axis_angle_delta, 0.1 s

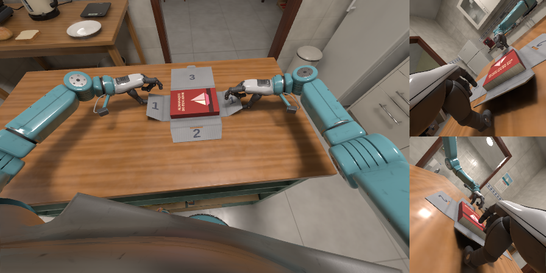R 569 -12 31, -5 55 -84, -8 83 55, 41, tips 15 8 117, 15 85 118, 6 43 74. L 547 296 32, 35 -42 -84, -53 65 -55, 41, tips 15 -8 117, 15 -85 118, 6 -44 74. Base. Camera 152 14 463, 50 11 -86, 20 -98 0

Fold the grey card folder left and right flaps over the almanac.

right position: -0.6 1.8 0.7; rotation: -1.00 -0.05 0.02 0.1; gripper: 4.1; thumb: 0.1 0.0 0.0; index: 0.0 0.0 0.0; middle: 0.0 0.0 0.0
left position: 0.6 -1.8 0.7; rotation: 0.97 0.15 0.21 0.1; gripper: 4.1; thumb: 0.0 0.0 -0.1; index: 0.0 0.0 0.0; middle: 0.0 0.0 0.1
base: 0.0 0.0 0.0
